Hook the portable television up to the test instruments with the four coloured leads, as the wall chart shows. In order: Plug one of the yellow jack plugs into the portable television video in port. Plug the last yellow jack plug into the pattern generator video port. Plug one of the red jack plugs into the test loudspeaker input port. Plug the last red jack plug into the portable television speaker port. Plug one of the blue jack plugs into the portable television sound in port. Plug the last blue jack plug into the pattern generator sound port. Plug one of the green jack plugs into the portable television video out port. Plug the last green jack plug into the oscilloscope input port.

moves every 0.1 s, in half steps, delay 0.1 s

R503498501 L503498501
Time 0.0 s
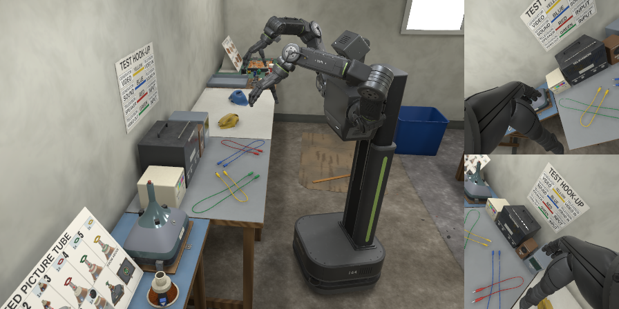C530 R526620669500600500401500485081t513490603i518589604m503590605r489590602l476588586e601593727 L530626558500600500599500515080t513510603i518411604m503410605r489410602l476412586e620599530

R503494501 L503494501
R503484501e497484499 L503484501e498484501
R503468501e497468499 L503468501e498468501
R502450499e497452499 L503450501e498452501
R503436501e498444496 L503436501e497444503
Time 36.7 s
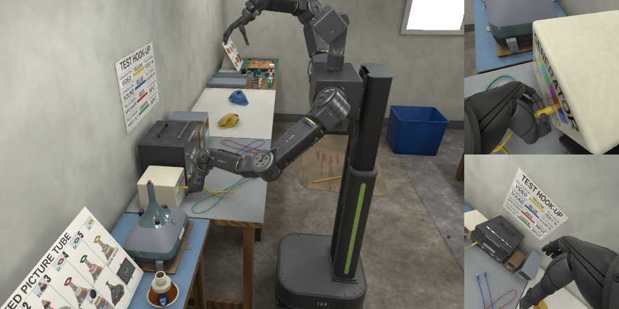C530 R504590652500600500401500512081t513490603i518589604m503590605r489590602l476588586e591563687 L449728565453570554510443582001t515471590i516451593m505462553r491464547l481465543e532671516

Li501507496
hold
Lt500497499i501503498
L506496500t500499500i500501500
L508496499t500501500i500499500
Lt500502500i500498500
L504498498t500503500i500498499
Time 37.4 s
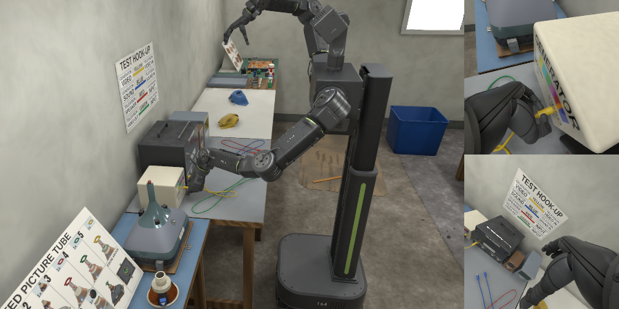C530 R504590652500600500401500512081t513490603i518589604m503590605r489590602l476588586e591563687 L450728564453569554510443582003t515472591i515450593m505462553r491464547l481465543e532671516

Lt500504500i500497499
Li499496500
L502498499i499496500m500501504r500502502l500500502
Li500498500m500500505r501502503l500501503
L505494496i500500499m500500505r500501505l501501505
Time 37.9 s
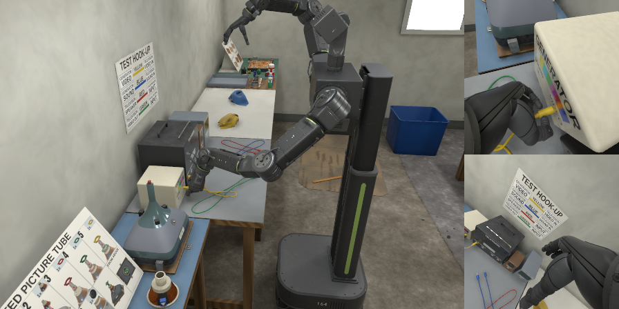C530 R504590652500600500401500512081t513490603i518589604m503590605r489590602l476588586e591563687 L450728564453569554510443582009t515476591i514445592m505463556r491466549l481466544e533671516

L510490492m500500505r500500504l501501504
L517480484498504501500m500501504r500500502l500500503
L524470475496508502500m500501504r500500502l500500501
L538460461493516503500t500499500l500500501
L552454447488524507500r500500502
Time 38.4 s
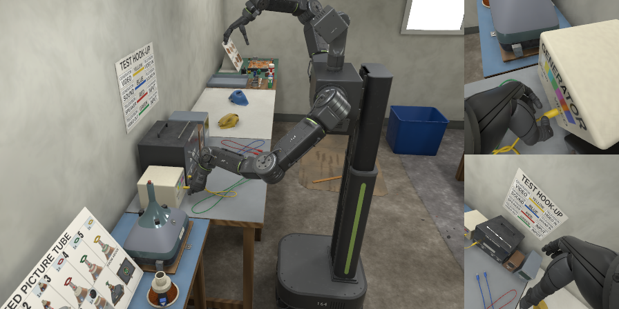C530 R504590652500600500401500512081t513490603i518589604m503590605r489590602l476588586e591563687 L453724561454570555513445582008t515476591i515446592m505464562r491466553l481467548e535670509

L568452433482532509500r500500502l501500501e543470394
L581454424479540513500e554458383
L592456417477544514500
L597458415477546512500l500501501
L601460413475548512500
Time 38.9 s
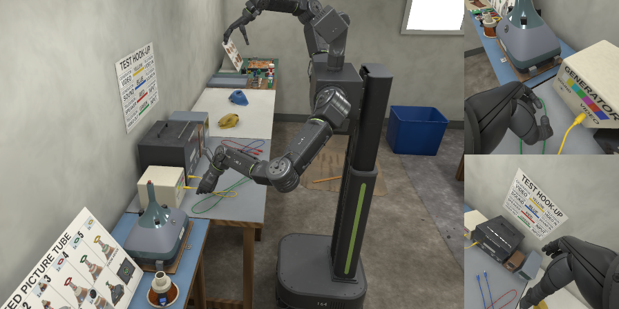C530 R504590652500600500401500512081t513490603i518589604m503590605r489590602l476588586e591563687 L467715547461574555536457583008t515475591i515446592m505464562r491466555l482467549e543664491

L600462412475548512500
L600462412475548512500
L601460413476548514500
L601460413476548514500
L601460413476548514500
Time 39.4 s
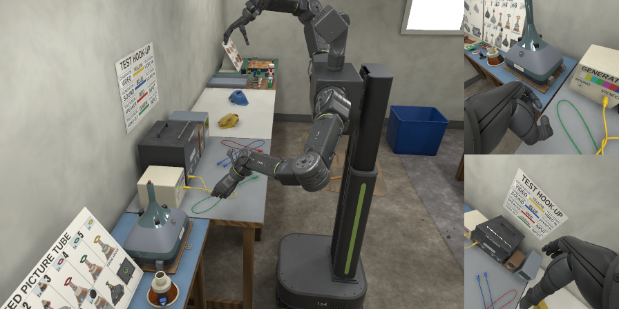C530 R504590651500600500401500512081t513490603i518589604m503590605r489590602l476588586e591563687 L490707527472581552568478570008t515475591i515446592m505464562r491466555l482468550e564643466

L601460413475548512500
L600460416475548512500
L592462424477544512500
L580468433480540510500
L563476448485530506500e555418503
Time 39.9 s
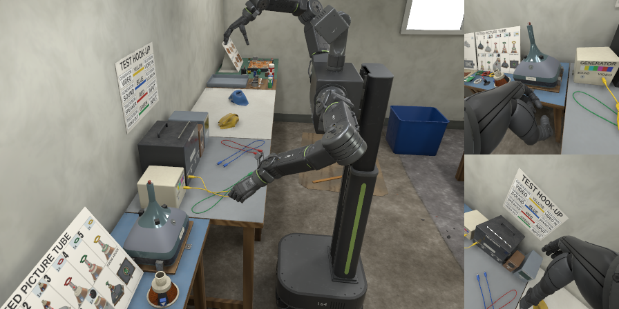C530 R504590651500600500401500512081t513490603i518589604m503590605r489590602l476588586e591563687 L509700510479587545588496547008t515475591i515446592m505464562r491466555l482468550e581615460

L546484464491520504500
L527492480494512502500
L514496492
hold
hold
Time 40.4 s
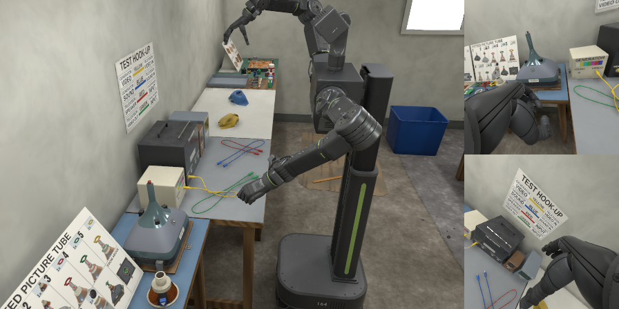C530 R504590651500600500401500512081t513490603i518589604m503590605r489590602l476588586e591563687 L514698505482588543592500539008t515475591i515446592m505464562r491466555l482468550e586609461

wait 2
Ri499500500m500494500r500499500
Ri497500500m500472495r500483501l501493503
Ri496500500m501453477r501456489l503469505
Ri496500500m502456463r502446464l506449489
Rm502475466r502463455l505453465
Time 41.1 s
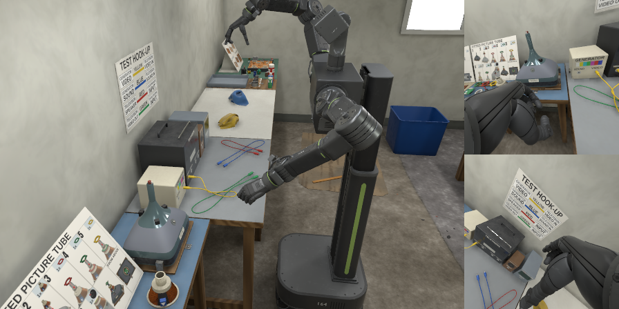C530 R504590651500600500401500512068t513490603i515589604m503552593r490559599l478569591e591563687 L514698505482588543592500539008t515475591i515446592m505464562r491466555l482468550e586608461

Rm501492480r501486465l504475460
Rm500498493l501496474
Rm500499495r500500496l499502493
Rr500500498l500501498
R503500507
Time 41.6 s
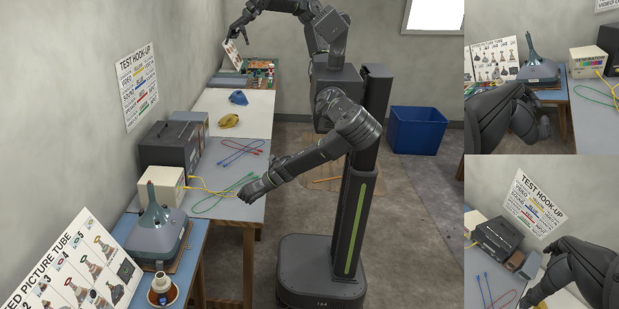C530 R504590651500600500401500512060t513489603i513588604m505537564r491534557l482533552e591563687 L514698505482588543592500539008t515475591i515446592m505464562r491466555l482468550e586608461

R506500521
R508502542499502498500e518506512
R515506567499504498500e529510518
R520512591497506497500e538516525 L503498501
R527518614497506497500e549526534
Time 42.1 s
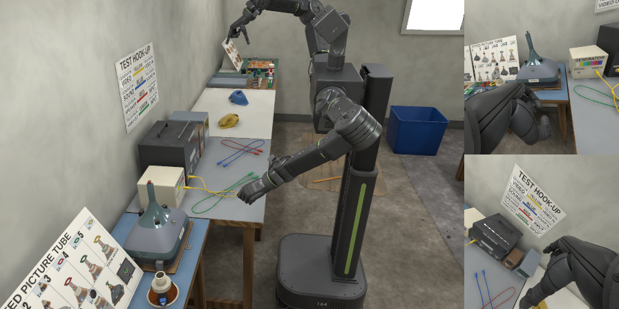C530 R506591660501600499401501514060t513489603i513588604m505536562r491534556l482533551e595565690 L514698505482588543592500539008t515475591i515446592m505464562r491466555l482468550e586608461

R535530633494504496500e554534543
R543544647491502493500e560544547
R552562654488500492500e564556552
R560584653484496492500e563568554
R563608643479490491500e562580557
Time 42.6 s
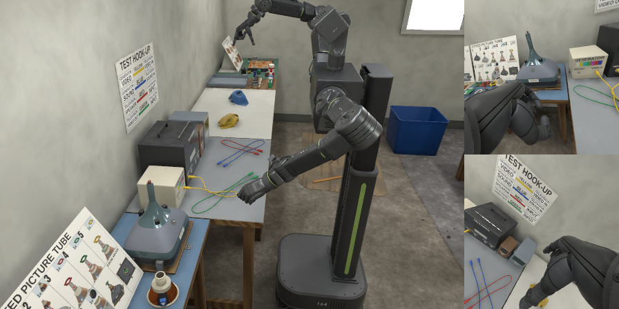C530 R514600689505600491401506515060t513489603i513588604m505536562r491534556l482533551e607575700 L514698505482588543592500539008t515475591i515446592m505464562r491466555l482468550e587608461

R562632626475484493500e555592555
R558652604474478494500e545602553
R552664580472474494500e535610548
R545670553471472497500
R533674523469468498500e507612538
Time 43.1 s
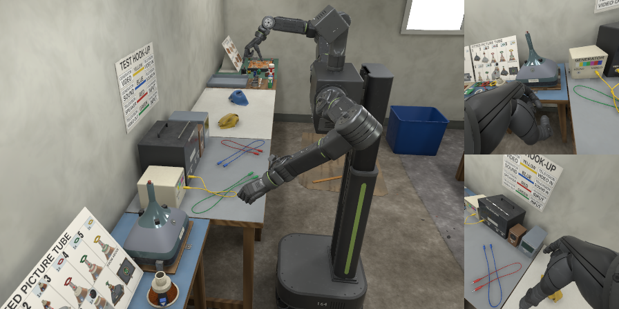C530 R526630710511596473401511499060t513489603i513588604m505536562r491534556l482533551e617596711 L514698505482588543592500539008t515475591i515446592m505464562r491466555l482468550e587609461

R520676492471464499500e492612533
R506672463471458499500e473608528
R496664437474454500500e458600524
R490650418477450503500e447590519
R487634406483446505500
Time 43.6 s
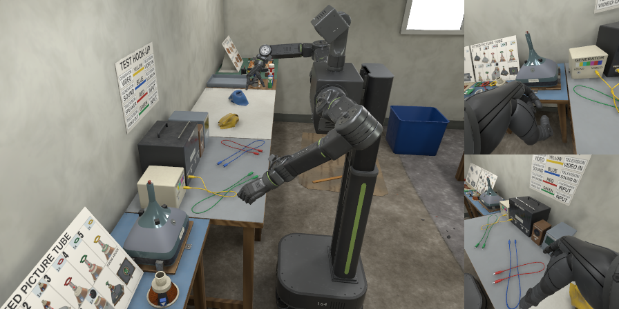C530 R528665703521588458406507468060t513489603i513588604m505536562r491534556l482533551e612617717 L514697505482588543592500539008t515475591i515446592m505464562r491466555l482468550e587609461

R488618401487446505500
R490604401489446505500e428558503
R495590407493448505500e428546499
R496574417496450506500e429528496
R501562428500454506500e431508496
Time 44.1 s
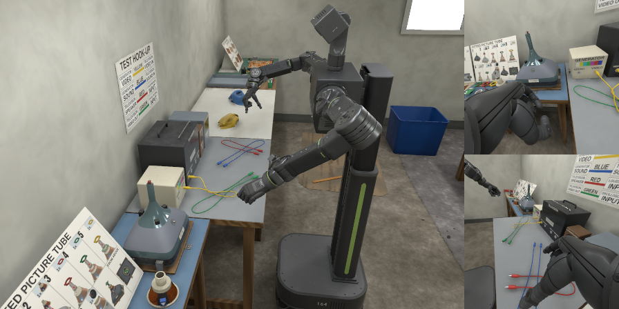C530 R526685685532586461422501437060t513489603i513588604m505536562r491534556l482533551e601628717 L514698505482588543592500539008t515475591i515446592m505464562r491466555l482468550e586608461

R503550443502460506500e435494494
R505540455503464503500e445492492
R508532467503470503500e454494493
R507524475503476503500e463492494
R507518484503484503500
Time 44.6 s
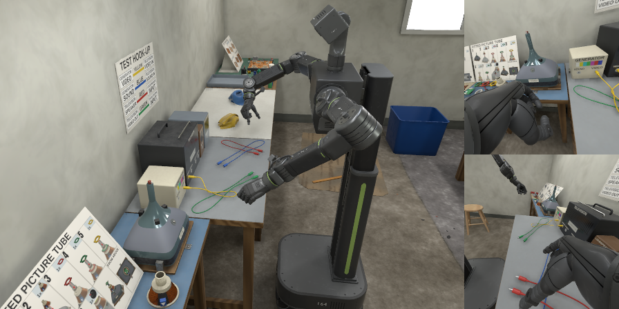C530 R526695675539588472442500419060t513489603i513588604m505536562r491534556l482533551e588628716 L514698505482588543592500539008t515475591i515446592m505464562r491466555l482468550e587608461

R505510491503490501500
hold
hold
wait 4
R504498500
hold
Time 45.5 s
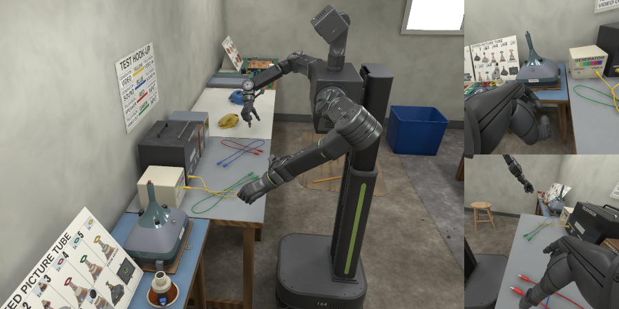C530 R526697673540588475447500415060t513489603i513588604m505536562r491534556l482533551e585628715 L514698505482588543592500539008t515475591i515446592m505464562r491466555l482468550e587608461

hold
hold
R502510499t500503501i500497501
R502524499t500508501i500492499
R502550499t500510498i500488493
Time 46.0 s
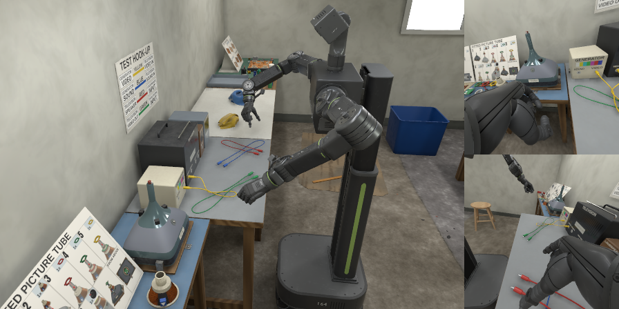C530 R527698673540588475447500415058t513491604i513586605m505536562r491534556l482533551e585628715 L514698505482588543592500539008t515475591i515446592m505464562r491466555l482468550e587608461

R500574500t500511493i500488489
R500600500t500512487i500490487
R502614499t500510488i500490492
R502616499t500512492i501490496e456548477
R502604499501500502500t500510497i501490500e455548475
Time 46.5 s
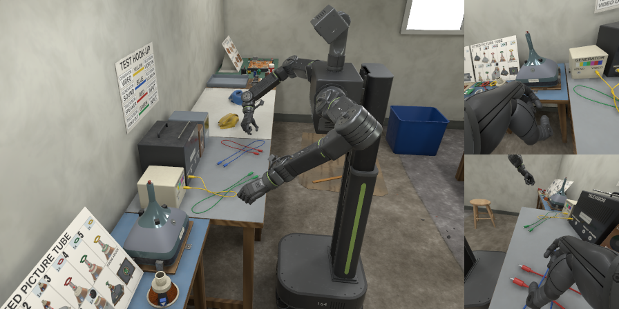C530 R527718673541588475447500415028t513510591i513565591m505536562r491534556l482533551e577636712 L514698505482588543592500539008t515475591i515446592m505464562r491466555l482468550e587608461

R502580499t501511499i501489500e470540480
R502554499t501510500i500495500
R502530499501500502500i500495500
Ri500499500
R503504501t500499498i502492497m500500499r500500499l501500498
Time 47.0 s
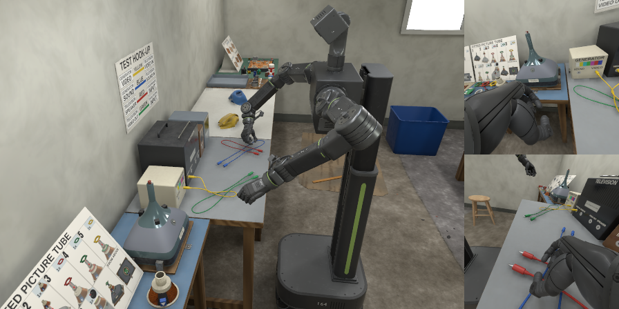C530 R527729673540588475447500415010t514523591i514556592m505536562r491534556l482533551e573642709 L514698505482588543592500539008t515475591i515446592m505464562r491466555l482468550e587608461

Rt500496500i500499500m500501500l500500499
Rt500501500i500499500
Rt501510497i501493497m500500499r500500499l500500499
R506500498t501503500i500501500m500500501r500500501l501500500
R509504494
